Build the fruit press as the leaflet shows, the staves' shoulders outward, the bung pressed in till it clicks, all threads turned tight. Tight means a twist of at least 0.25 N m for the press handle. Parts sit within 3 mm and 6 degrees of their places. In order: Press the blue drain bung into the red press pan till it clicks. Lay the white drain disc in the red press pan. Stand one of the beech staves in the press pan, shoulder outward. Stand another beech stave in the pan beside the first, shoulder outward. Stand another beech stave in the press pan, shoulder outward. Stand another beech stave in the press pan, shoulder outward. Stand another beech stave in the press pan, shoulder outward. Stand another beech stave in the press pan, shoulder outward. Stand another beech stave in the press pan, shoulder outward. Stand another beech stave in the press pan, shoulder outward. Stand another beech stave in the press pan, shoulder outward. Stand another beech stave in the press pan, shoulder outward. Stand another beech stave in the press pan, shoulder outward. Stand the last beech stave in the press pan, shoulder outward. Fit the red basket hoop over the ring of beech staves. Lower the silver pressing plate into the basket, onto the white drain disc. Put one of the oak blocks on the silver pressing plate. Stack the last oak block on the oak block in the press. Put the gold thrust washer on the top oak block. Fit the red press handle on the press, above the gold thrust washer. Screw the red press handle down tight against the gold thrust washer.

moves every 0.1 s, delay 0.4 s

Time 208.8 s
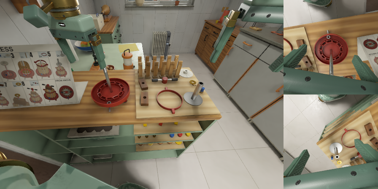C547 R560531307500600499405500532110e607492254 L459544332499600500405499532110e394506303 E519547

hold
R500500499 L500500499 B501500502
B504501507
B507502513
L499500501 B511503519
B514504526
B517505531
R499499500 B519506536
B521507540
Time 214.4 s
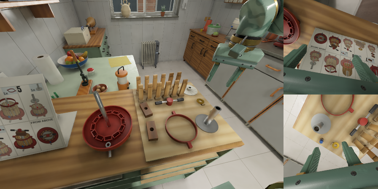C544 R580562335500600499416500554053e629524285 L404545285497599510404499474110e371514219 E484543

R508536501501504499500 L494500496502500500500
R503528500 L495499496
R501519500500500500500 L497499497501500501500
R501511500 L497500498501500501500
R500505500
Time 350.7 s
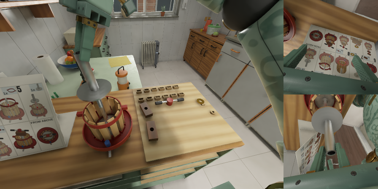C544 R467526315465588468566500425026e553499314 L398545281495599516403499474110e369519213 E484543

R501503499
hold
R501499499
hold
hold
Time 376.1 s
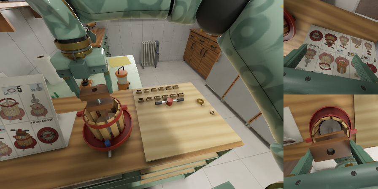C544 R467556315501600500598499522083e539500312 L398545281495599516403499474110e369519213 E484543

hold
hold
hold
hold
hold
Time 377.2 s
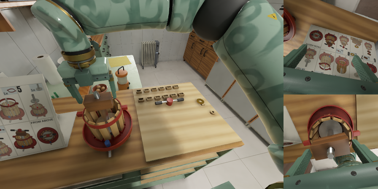C544 R467560315501600498598499522098e539503313 L398545281495599516403499474110e369519213 E484543

R557497520
R558502519500501499496
R558505519e551501496
R558508519500501499496
R558511519
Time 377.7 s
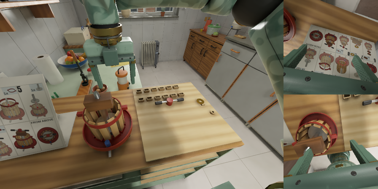C544 R487550322500600499598500522090e556497313 L398545281495599516403499474110e369519213 E484543

R558513519500500499496
R557514519
R556516519500501499495
R556518519
R556520518500501499496
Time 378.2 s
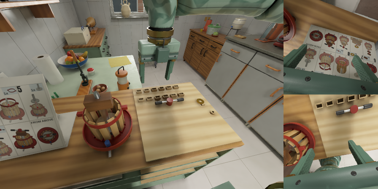C544 R519555332500600499598500521078e585500311 L398545281495599516403499474110e369519213 E484543

R555522518
R554523518501500500497
R553526518
R552530518500501499497
R549534517
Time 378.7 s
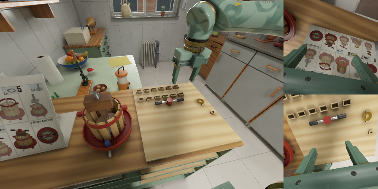C544 R549564343500600499598500520069e608509304 L398545281495599516403499474110e369519213 E484543

R546538516
R538541513
R530542509
R518535506e504519499 Le500500500
R508527503
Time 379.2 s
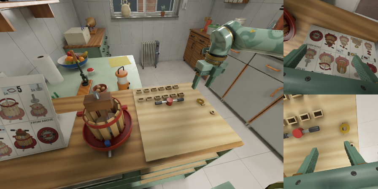C544 R577581352499600499598501519063e621521296 L398545281495599516403499474110e369519213 E484543

R503518500
R501510500
R500504500
R500501500
hold
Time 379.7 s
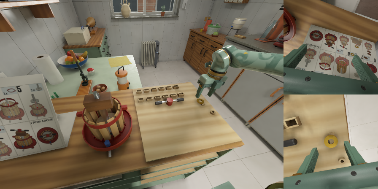C544 R588599355500600499598500519063e624530294 L398545281495599516403499474110e369519213 E484543

hold
R500510499
R500519499
R500517500501500500500
R500511500
R500506499
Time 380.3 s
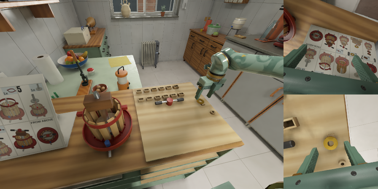C544 R588602356500600499598500519063e624531295 L398545281495599516403499474110e369519213 E484543

hold
hold
R500499499500500500460
R500499499500500500460
R500500500500500500460
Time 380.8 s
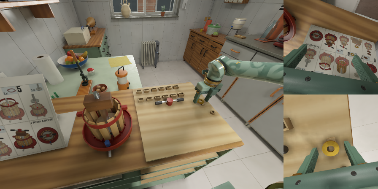C544 R588609355500600500598500519063e623533296 L398545281495599516403499474110e369519213 E484543

R500500500500500500490
R500500500500500500490
R500500500500500500490
hold
hold
hold
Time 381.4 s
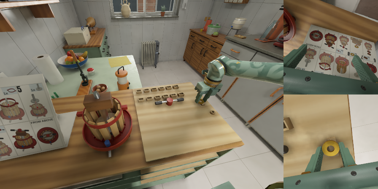C544 R588609355500600500598500519039e623533296 L398545281495599516403499474110e369519213 E484543

hold
R500490499500499500500
R498478499500497500500
R492464497500493500500
R484454494500489500500
R474451491499486500500
R464453488499483500500e490478507
R457457485499481500500e486475510
R453461483499480500500
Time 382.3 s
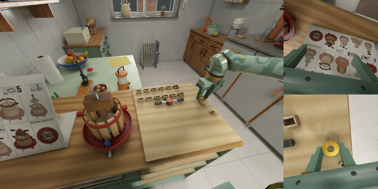C544 R586600355500600500597500524039e624531294 L398545281495599516403499474110e369519213 E484543

R451465482499478500500
R449468482500477500500
R446471482500476501500
R445473481499476501500
R445476480499476501500
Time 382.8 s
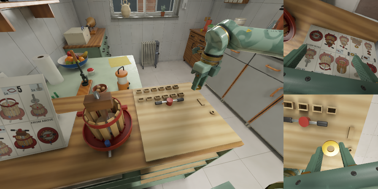C544 R567575348501600500584500554039e618520298 L398545281495599516403499474110e369519213 E484543

R444478480500476501500
R443480480500476500500
R442482480499476500500
R442484480499477501500e452483509
R442485479500478501500
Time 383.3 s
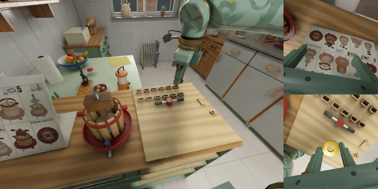C544 R538560339501600499552500585039e602508307 L398545281495599516403499474110e369519213 E484543

R441486479500480501500
R441489479500482501500
R442491480500483501500
R445494481500485501500
R452497483500490501500
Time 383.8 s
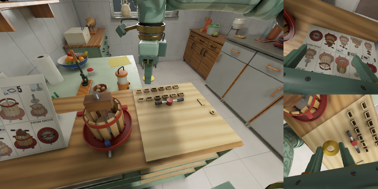C544 R506550328501600499510501599039e576498313 L398545281495599516403499474110e369519213 E484543

R460501485500495501500
R471507489
R480511493
R490511497
R497508499
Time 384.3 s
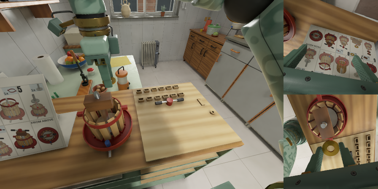C544 R476546318502600499482501598039e548495311 L398545281495599516403499474110e369519213 E484543

R500504499
hold
hold
hold
R501501500
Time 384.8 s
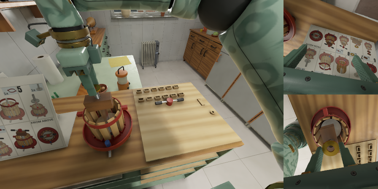C544 R467551315501600499481501598039e539498310 L398545281495599516403499474110e369519213 E484543

R501503500500500501500
R500505500
R500505500
R500505500
R500505500
R501505499
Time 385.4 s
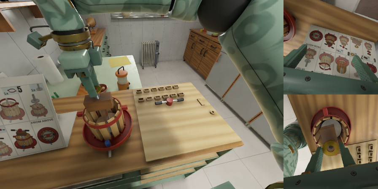C544 R467552315500600499480501598039e539499311 L398545281495599516403499474110e369519213 E484543

R501505499
R500505500
R500505500
R500505499
R501505499
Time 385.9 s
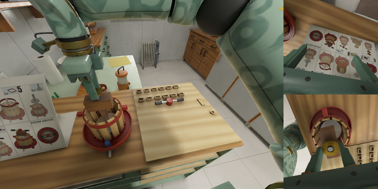C544 R467556315500600499480501598039e539501312 L398545281495599516403499474110e369519213 E484543

R501505500501500500511
hold
R500500499
hold
hold
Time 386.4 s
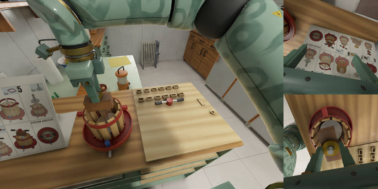C544 R467558315500600499480501598039e539502313 L398545281495599516403499474110e369519213 E484543

hold
R502492501500499501500
R506486503
R518487509
R531491515
R543498522
